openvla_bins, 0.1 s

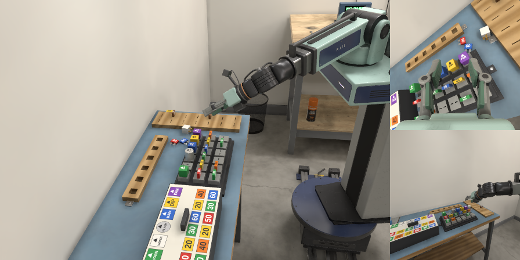R 58 -67 1209, -76 43 49, 51 -7 86, 48. Base. Camera 1588, -6 -84 -54

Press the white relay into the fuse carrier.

121 123 135 111 151 127 128 128 128 128
